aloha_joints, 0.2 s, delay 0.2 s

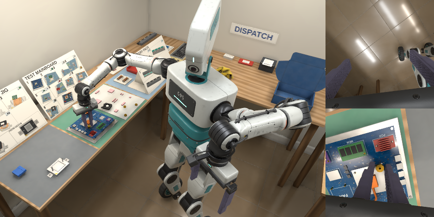R joints 82 62 -97 86 -92 77 108, 483 -409 55, 0 0 -100, 100 9 0, 23. L joints 1 134 7 91 135 -96 6, 362 447 415, 0 0 -100, 0 -100 0, 128. Torso joints 385. Base. Camera 767 748 1146, -44 -63 -64, -84 54 5
[0.024, 2.345, 0.125, 1.581, 2.352, -1.675, 0.097, 1.00, 1.437, 1.091, -1.687, 1.493, -1.614, 1.336, 1.890, 0.18, 0.385, 0.000, 0.000, 0.000]

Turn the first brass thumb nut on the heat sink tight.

[0.024, 2.345, 0.125, 1.581, 2.352, -1.675, 0.097, 1.00, 1.422, 1.091, -1.666, 1.497, -1.626, 1.344, 0.992, 0.18, 0.385, 0.000, 0.000, 0.000]
